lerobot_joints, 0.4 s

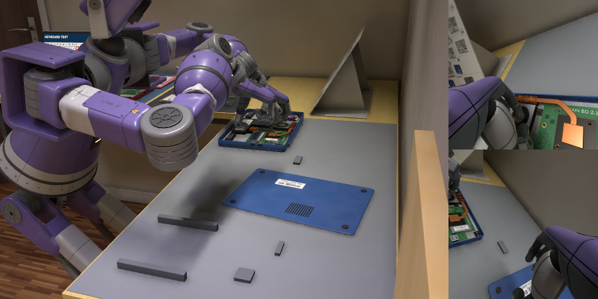R joints 113 17 -71 119 54 -93 63, 455 80 125, 0 0 -100, 87 49 0, 29, tips 16 14 110, 16 74 108, 7 44 74, -10 40 66. L joints 126 87 -104 133 45 -83 95, 432 372 27, -1 0 -100, -74 -67 0, 2, tips 17 -34 106, 18 -58 107, 7 -44 74, -10 -40 66. Torso joints 313. Base. Camera 735 -913 514, -32 86 -39, 94 33 -5
{"right_j1.pos": 113.1, "right_j2.pos": 17.2, "right_j3.pos": -70.9, "right_j4.pos": 118.6, "right_j5.pos": 54.0, "right_j6.pos": -93.5, "right_j7.pos": 62.9, "right_grip.pos": 30, "right_thumb_x.pos": 15.8, "right_thumb_y.pos": 14.4, "right_thumb_z.pos": 109.9, "right_index_x.pos": 16.4, "right_index_y.pos": 73.5, "right_index_z.pos": 108.0, "right_middle_x.pos": 6.6, "right_middle_y.pos": 43.8, "right_middle_z.pos": 74.0, "right_ring_x.pos": -10.3, "right_ring_y.pos": 39.9, "right_ring_z.pos": 65.9, "left_j1.pos": 125.7, "left_j2.pos": 86.6, "left_j3.pos": -103.9, "left_j4.pos": 133.4, "left_j5.pos": 44.6, "left_j6.pos": -82.9, "left_j7.pos": 94.5, "left_grip.pos": 2, "left_thumb_x.pos": 17.4, "left_thumb_y.pos": -33.7, "left_thumb_z.pos": 105.8, "left_index_x.pos": 18.5, "left_index_y.pos": -58.1, "left_index_z.pos": 107.4, "left_middle_x.pos": 6.7, "left_middle_y.pos": -43.9, "left_middle_z.pos": 73.5, "left_ring_x.pos": -10.0, "left_ring_y.pos": -40.3, "left_ring_z.pos": 65.9, "t1.pos": 313.1, "forward.pos": 0.0, "left.pos": 0.0, "turn_left.pos": 0.0}

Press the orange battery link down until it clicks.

{"right_j1.pos": 113.2, "right_j2.pos": 10.0, "right_j3.pos": -73.0, "right_j4.pos": 112.9, "right_j5.pos": 51.0, "right_j6.pos": -93.3, "right_j7.pos": 64.3, "right_grip.pos": 9, "right_thumb_x.pos": 17.4, "right_thumb_y.pos": 29.3, "right_thumb_z.pos": 106.7, "right_index_x.pos": 18.2, "right_index_y.pos": 62.2, "right_index_z.pos": 107.9, "right_middle_x.pos": 6.6, "right_middle_y.pos": 43.8, "right_middle_z.pos": 73.9, "right_ring_x.pos": -10.4, "right_ring_y.pos": 39.9, "right_ring_z.pos": 65.8, "left_j1.pos": 125.2, "left_j2.pos": 100.1, "left_j3.pos": -101.9, "left_j4.pos": 133.7, "left_j5.pos": 51.4, "left_j6.pos": -59.4, "left_j7.pos": 57.3, "left_grip.pos": 1, "left_thumb_x.pos": 17.7, "left_thumb_y.pos": -35.6, "left_thumb_z.pos": 106.0, "left_index_x.pos": 18.0, "left_index_y.pos": -58.6, "left_index_z.pos": 107.7, "left_middle_x.pos": 6.5, "left_middle_y.pos": -43.9, "left_middle_z.pos": 74.3, "left_ring_x.pos": -10.0, "left_ring_y.pos": -40.1, "left_ring_z.pos": 66.5, "t1.pos": 308.4, "forward.pos": 0.0, "left.pos": 0.0, "turn_left.pos": 0.0}
